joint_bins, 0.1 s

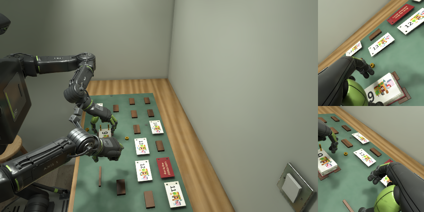R joints 104 74 -107 116 99 -44 20, 440 -223 949, -14 31 -94, 91 42 0, 60, tips 15 10 124, 24 84 125, 7 85 125, -10 41 66, -21 39 60. L joints 88 16 -94 116 50 -95 100, 428 -16 908, 1 1 -100, -100 -2 -1, 60, tips 15 -9 124, 23 -84 125, 6 -84 125, -10 -40 66, -22 -39 60. Torso joints 374. Base. Camera 482 -882 1587, 19 82 -53, 98 -19 6

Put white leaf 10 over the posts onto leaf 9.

128 128 128 128 128 128 128 160 128 128 128 128 128 128 128 128 128 128 128 128 128 128 128 128 143 129 140 128 129 125 160 128 128 128 128 128 128 128 128 128 128 128 128 128 128 128 128 128 128 128
